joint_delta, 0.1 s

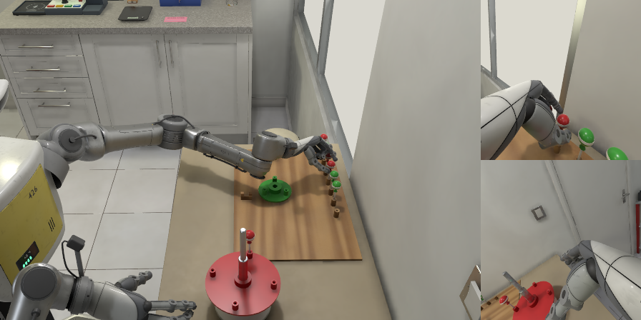R joints 56 65 -20 143 -127 87 -50, 509 -121 258, 43 73 -53, 85 -52 -2, 104, tips 9 -10 133, 25 112 135, 7 113 135, -11 113 131. L joints 37 61 -37 83 6 -52 126, 814 545 95, 76 -12 -64, -35 -91 -24, 22, tips 14 -24 134, 16 -78 136, 7 -47 80, -11 -44 71. Torso joints 652. Base. Camera 752 -586 986, -16 76 -62, 98 20 0

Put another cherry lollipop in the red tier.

L500500500500500500500497t501497500i500504500m500500500r500500500 B500500500
